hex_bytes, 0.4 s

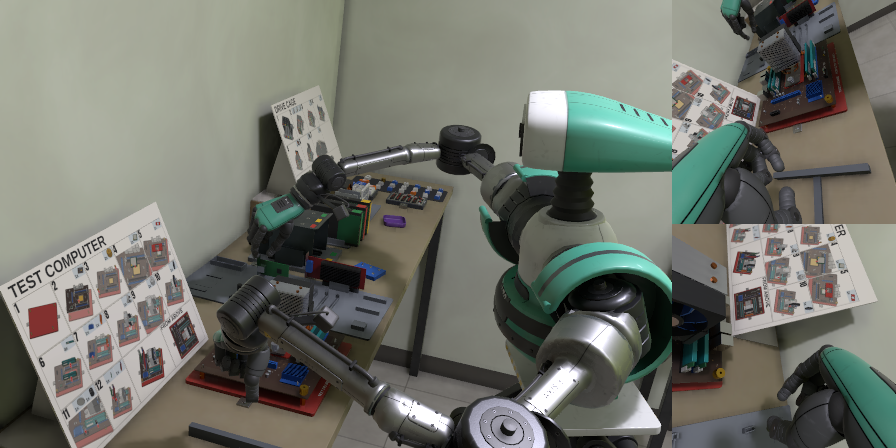R -98 592 1364, -23 94 23, -82 -7 -57, 9, tips 15 30 124, 15 63 125, 7 44 74, -9 41 66, -21 39 59. L -68 598 864, 0 100 0, 15 0 -99, 8, tips 17 -31 106, 18 -64 108, 6 -44 74, -10 -40 66, -22 -39 60. Base. Camera 1565, 3 35 94, 100 -10 0

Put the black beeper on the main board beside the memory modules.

492774A4F75693A48BE7B800800800800800800800800800800800800800800800800800800800800800E9D800800800800800800800800800800800800800800800800800800
